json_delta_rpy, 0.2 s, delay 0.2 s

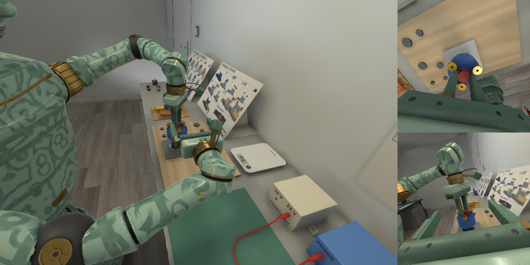R 548 158 1033, -39 92 5, 92 39 0, 110. L 476 284 964, -1 1 -100, -20 -98 0, 27. Camera 599 -321 1322, -5 83 -55, 100 9 5

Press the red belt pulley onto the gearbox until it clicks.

{"right": {"position": {"x": 1.2, "y": -2.9, "z": 0.9}}, "left": {"position": {"x": 0.3, "y": 0.7, "z": 3.7}, "rotation": {"roll": -0.1, "pitch": -0.8, "yaw": 0.2}, "grip": 0.38}}
